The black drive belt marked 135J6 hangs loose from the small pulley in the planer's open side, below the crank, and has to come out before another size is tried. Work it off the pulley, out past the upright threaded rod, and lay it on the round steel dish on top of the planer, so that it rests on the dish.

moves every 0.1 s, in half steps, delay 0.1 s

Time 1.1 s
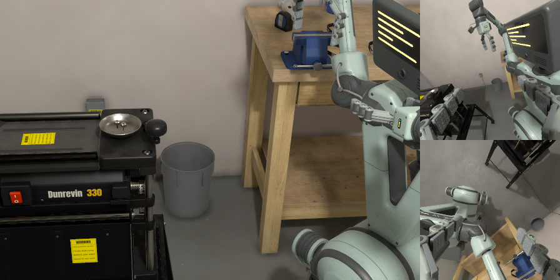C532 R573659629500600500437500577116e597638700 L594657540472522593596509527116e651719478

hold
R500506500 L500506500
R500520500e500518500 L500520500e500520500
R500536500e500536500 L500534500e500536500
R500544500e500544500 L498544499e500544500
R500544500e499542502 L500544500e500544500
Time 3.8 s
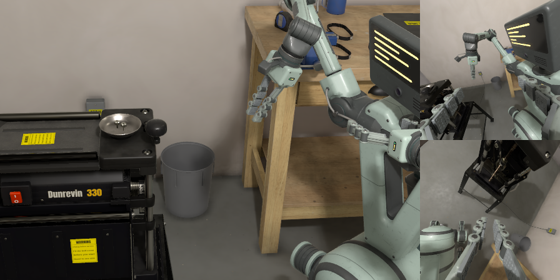C532 R535703603458591503453475584015e566652686 L594670540472522593596509527116e651732478

R424560452499506528500e430522442
R421562452499506528500e433524438
R421562452499506528500e432532436
R424560452498504529500e427546435
R425562455498504529500e434550437
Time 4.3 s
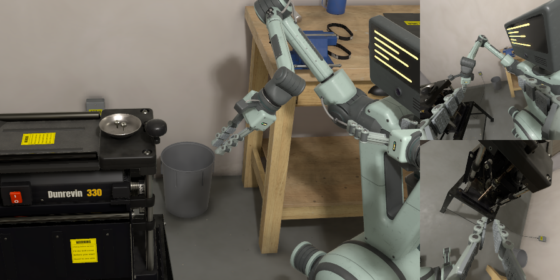C532 R514720590437577508467464587015e547658669 L594670540472522593596509527116e651732478

R425560457499504528500e441554436
R428556457498504525500e455546436
R433556460498504525500e470532436
R438550463497502524500e474534441
R443544466498502522500e470544455
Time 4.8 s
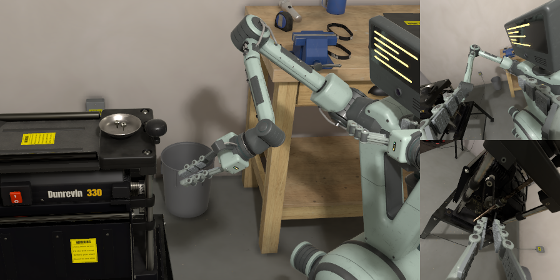C532 R492738577419557510481458589015e532672648 L594670540472522593596509527116e651732478

R451540473498502518500e476542459
R459532479498502515500e486528465
R469520485500500512500e493516474
R481510493500500507500e495508485
R491504499e498504496
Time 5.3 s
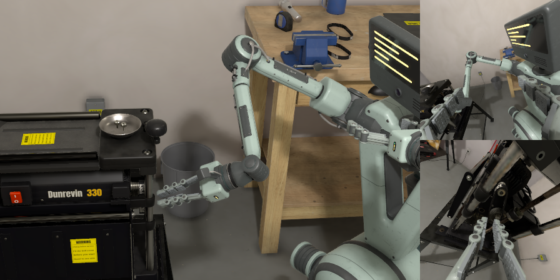C532 R481747571412546511489457590015e528680639 L594670540472522593596509527116e651732478

R497500501
hold
R500498500
hold
R494500498
R481500497
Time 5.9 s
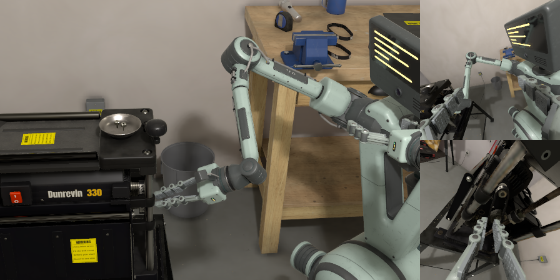C532 R480747571411545511489457590015e528680639 L594670540472522593596509527116e651732478

R470502495
R467502496
R472500496
R481500497
R487500499
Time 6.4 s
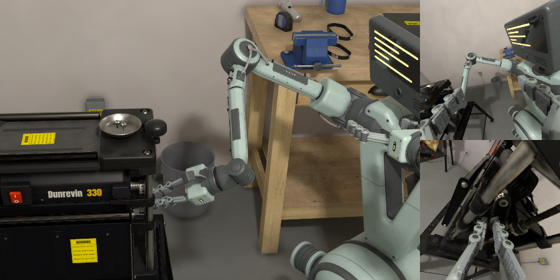C532 R473747570412545511489457590015e527681639 L594670540472522593596509527116e651732478

hold
R496500500
R498500499500500500485
hold
hold
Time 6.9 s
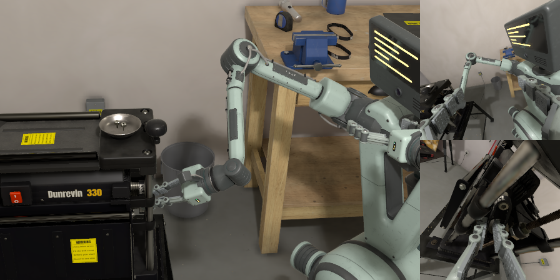C532 R471747569412545511489457590015e527681639 L594670540472522593596509527116e651732478

hold
hold
hold
hold
hold
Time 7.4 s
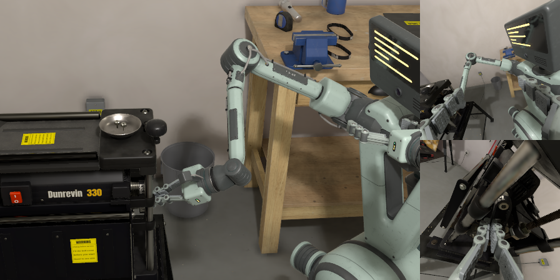C532 R471747569412545511489457590003e527681639 L594670540472522593596509527116e651732478

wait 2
R506500499503510507500e487532487
R508500498505518510500e476562478
R507502497496514507500
R502502497485506502500
R502500497478500498500e502490515
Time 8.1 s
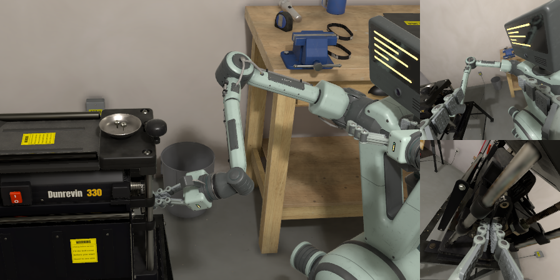C532 R473747569411542519500458591003e524689636 L594670540472522593596509527116e651732478

R500502496472498496500
R500500496468496494500
R500500496468492494500e499496549
R501498498468490494500e505488553
R501498498468488494500e507486552
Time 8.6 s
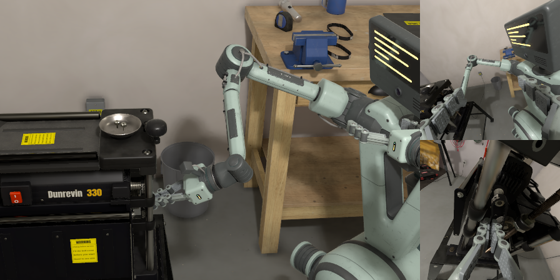C532 R473747568412548502494485599003e524688644 L594670540472522593596509527116e651732478

R501500498481492497500
R500500500494498498500
hold
hold
R509500501
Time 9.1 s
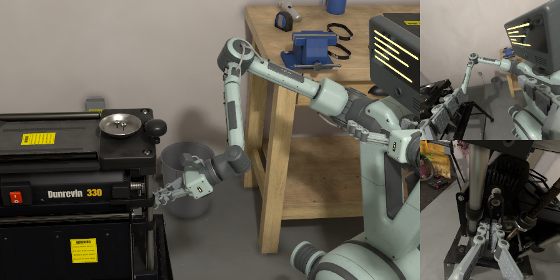C532 R473747567414550492490497599003e525686652 L594670540472522593596509527116e651732478

R519500503
R530498505
R537498505
R538492503494506498500
R537484502488512497500
